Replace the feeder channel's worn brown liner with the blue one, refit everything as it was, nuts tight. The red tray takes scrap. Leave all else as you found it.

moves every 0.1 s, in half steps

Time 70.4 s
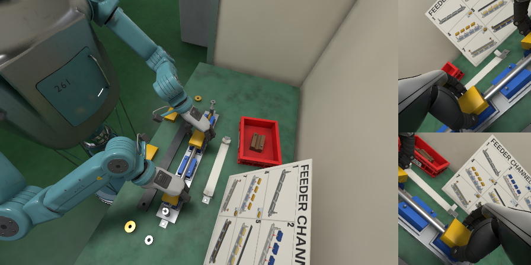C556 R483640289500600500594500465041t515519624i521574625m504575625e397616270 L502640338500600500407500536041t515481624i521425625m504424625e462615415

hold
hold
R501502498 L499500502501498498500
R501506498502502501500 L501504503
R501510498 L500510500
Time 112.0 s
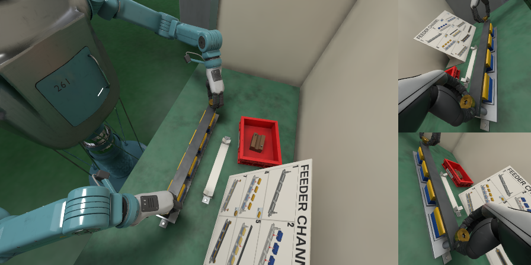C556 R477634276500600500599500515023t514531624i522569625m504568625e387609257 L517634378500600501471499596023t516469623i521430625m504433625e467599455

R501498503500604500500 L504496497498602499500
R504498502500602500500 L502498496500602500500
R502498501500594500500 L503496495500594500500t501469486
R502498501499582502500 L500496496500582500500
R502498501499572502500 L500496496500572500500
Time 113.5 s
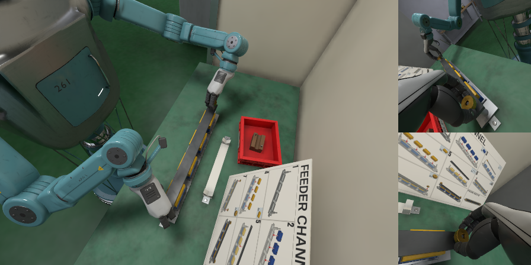C556 R478633276500600500552500415027t512528624i523570625m504570626e403618277 L517634377500600501540499592027t517473624i521429625m503433625e475594441

R500478500t500499500i500502500m500502500 L494500499499388502500t502499499i500497500m500497500
R501460503t501496500i500504500m500504500e519482489 L494500499499390502500t503501499i500495500m500495500
R506448505499498497500t502488500i499510500m500509500e525432430 L498500499498406499500t500508500i500493500m500493500
R502454501500500500500t502484500i499514500m500513499e519394394 L501500498498424499500t499510500i500495500m500494500
R494458493t501486500i499512500m500511499e514394409 L501500498498434499500t497507500i500499500
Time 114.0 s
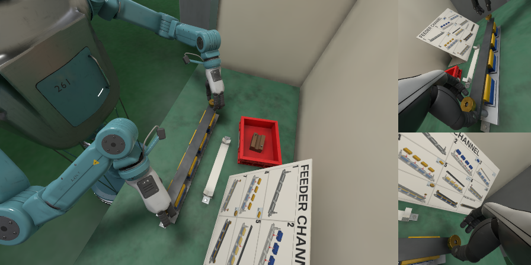C556 R479623277501600499552499415046t514518624i522580626m504579626e407605265 L517633377500600500453500588041t518480624i521422625m504426625e466600456

R495454496t501491500i499505500m500506499e512410442 L500502500500432500500t498502500i500502500
R498442499i499500500e516412457 L499502502502416501500
R499442497e514420467 L497500501500398500500
R499466497501500503500e509452482 L496500500500390500500
L495500502500402500500t499497500i500503500m501504500
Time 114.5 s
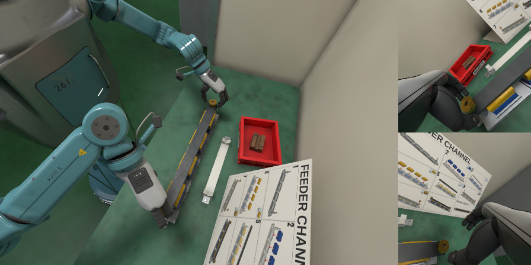C556 R478611276500600500552500414060t515509624i521585626m504585625e410585254 L516634377499600500404500527043t516482624i521424625m504425625e464607448

R500500500 L497500501501442498500t499491500i500509500m501509500
Lt499489500i500511500m500512500
L500500500502500501500t500490500i500510500m500505500
L498502499501514503500t500498501i500498500m500500499
L497502501501550503500t501500500i500503499m500502499
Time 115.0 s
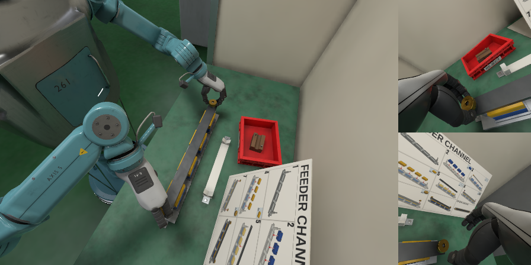C556 R478611276499600500552500415060t515509624i521584626m504585625e410585254 L516633378500600500400500505026t515473624i521431626m504433625e464609443

L499502502502584501500t501487496i499512497m500507498
L501500503500600500500t503474490i499522494m500512497
L500500500499604502500t503468486i499526491m501512495
L500500500497604501500m501511496
L500500500497606501500t500469487i499527491m501512496
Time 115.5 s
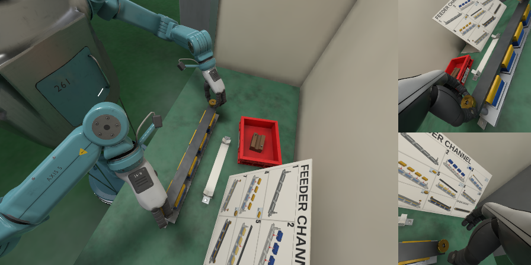C556 R478611276500600500552500415060t515509624i521584626m504585625e410585254 L517634378500600501438499579022t518470624i522431626m503436625e465600457

L501500498499606502500
L501500498499600502500t499470487i498526491
L501500498497588501500t498471488i497524491m502510496
L500500500498578499500t497474489i497521492m502509496
L498500499501570498500t496476491i498520493m502508497
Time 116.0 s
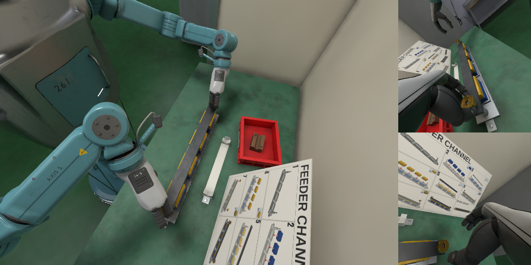C556 R478611276500600500552500415060t515509624i521584626m504585625e410585254 L517634378500600499518501598022t519471624i521432626m503437625e473595447

L498500499501558498500t496478492i499519494
L500498500500534500500t495477492
hold
Lt494478492
hold
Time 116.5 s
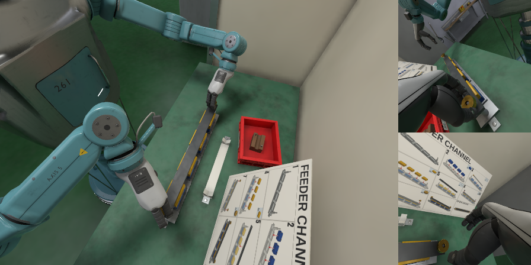C556 R478611276500600500552500415060t515509624i521584626m504585625e410585254 L517634377499600499543501590022t519471624i521432626m504437625e476593441

R500510500500490500500t500505500i500497500m500496500e489496490 Lt495485496i499512497m501505498
R500540496501462498500t500506500i500496500m500495500e457494469 Lt499497499i500503499m500501499
R498568495501436498500i500496500e431504458 L497496501t500501500i500499500m500499500
R497578496501424498500t500504500i500495500m500495500e421518465 L497494501t500501500i500499500m500498500
R498574499501420498500t500504500i500495500m500495500 L499488502t499501500i500498500m500498500
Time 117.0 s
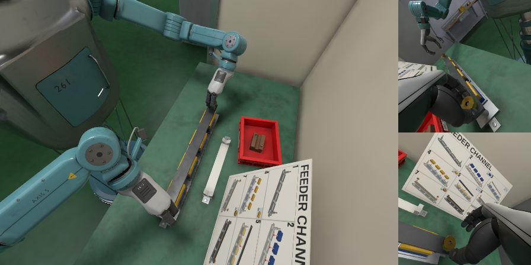C556 R478623275500600500581500441050t515515624i521580626m504580625e399586247 L517633377499600499543501590027t520474624i521431626m503434625e476593441

R500564500501420498500t500505500m500499500 L501470503t500501500i500497500m500498500
R500552500500420500500t500499500i500499500m501500500 L502452501t499506500i500494500m501493500
R496528500500420500500t500504499i500496499m500498500 L503434499t497512500i500490500m501487500
R495510502501430498500t501513498i500490498m500494499 L500426500t497516500i500486500m501484500
R497500501502460496500t500502500i500497500m500498500 L500424500t497512500i500491500
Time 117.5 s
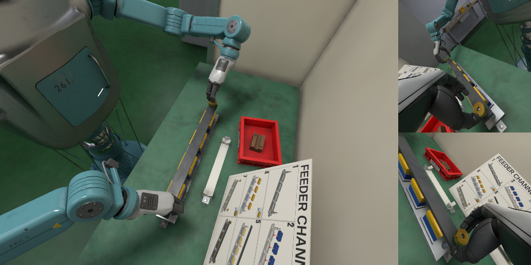C556 R477633276500600499600500507037t515522624i521572625m504575625e387585242 L517620378500600499543501590049t517484624i521420626m504421626e478588441

R500500500501488498500t500504501i500494501m500494501 L500436500
R500500500i500503501m500490501 L500464500t499502500
R500500500502514501500
R499500502502544501500t500505500m500497500
R499502502499570502500t500505500m500500499
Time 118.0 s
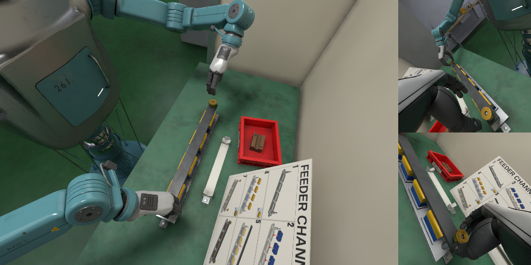C556 R478633276500600500600500499030t516526625i521573626m504568627e388586243 L517611378500600500543500590061t516491624i521415626m504416625e480584441

R499502502500584500500t500506498i500495499m500495498e536524522
R501498503500588500500t501517494i500486497m501489496
R503498504500582500500t503529488i499479494m501485495
R503498504498574499500t506532486i499479493m501484494
R501498503498568499500t509533486m500483494
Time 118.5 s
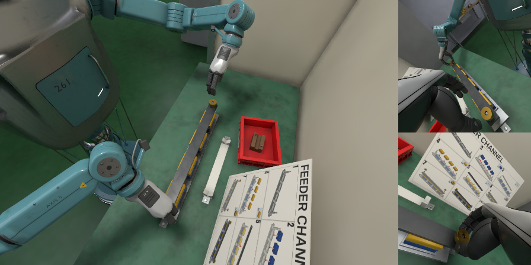C556 R478634276500600501574500433023t511530623i522567625m504569626e399593250 L517611378500600500543500590061t516491624i521415626m504416625e480585441

R500498500500558500500m500482493e546512533
R498498499500536500500i498482494
Rt512531486
hold
Rt514531486
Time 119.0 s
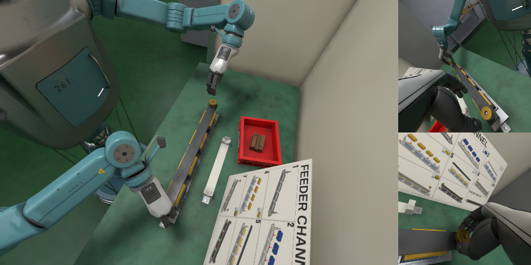C556 R478634277501600501554500416021t509531623i523566624m504569626e405594255 L517611378500600500543501590061t516491624i521415626m504416625e480585441

Rt510521493i498489497m501488496
R497496496t502505499i499497499m500497499
Rt499499500i500501500m500501500
R497494496t499499500i500501500m500501500
R496486498t500499500i500501500m500502500
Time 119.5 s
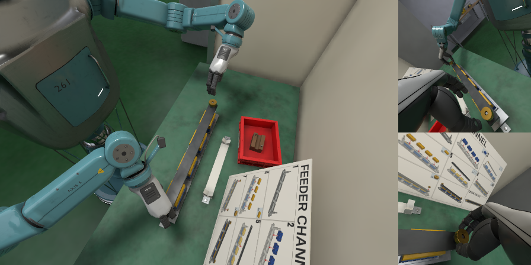C556 R478633276501600500554500416026t509529623i524569625m504571627e405594255 L517611378500600500543501590061t516491624i521415626m504416625e480585441

R498470499t500498500i500501500m500502500
R500452500t502491500i499506500m500506499
R500434500t504485501i498513500m500510499
R500424500t505483501i498516500m500512499
R500424500i498510500e521456492
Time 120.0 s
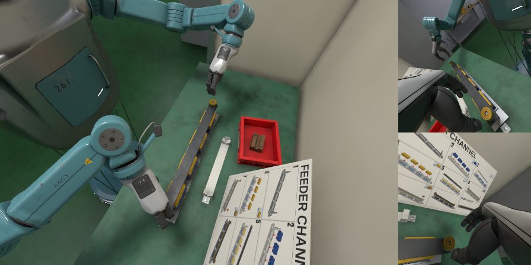C556 R478617276501600500554500416055t513513624i522584625m504582626e407589254 L517611378500600500543501590061t516491624i521415626m504416625e480585441

R501436503t502494500i499503500e519448489
R500464500m501501500
R500488500499500502500t501499500
hold
hold
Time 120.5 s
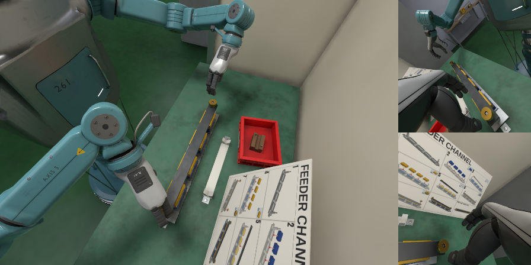C556 R478611276500600500554500416060t515509624i521585625m504585625e410582252 L517611378500600500543500590061t516491624i521415626m504416625e480585441

hold
hold
hold
hold
hold
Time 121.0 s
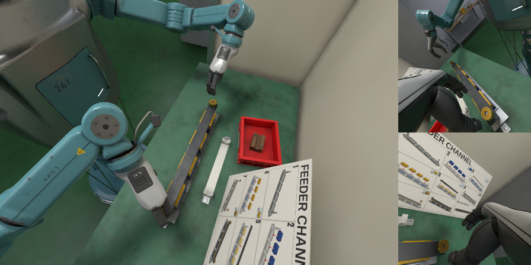C556 R478611276500600500554500416060t515509624i521585625m504585625e410583252 L517611378500600500543500590061t516491624i521415626m504416625e480585441

hold
hold
hold
hold
hold
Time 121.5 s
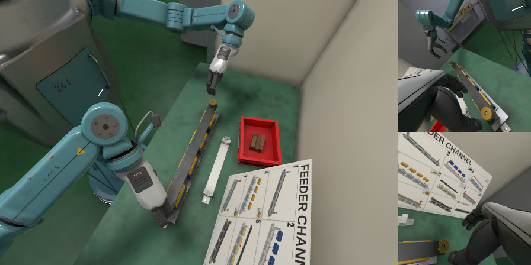C556 R478611276500600500554500416060t515509624i521585625m504585625e410583252 L517611378500600500543501590061t516491624i521415626m504416625e480585441

done
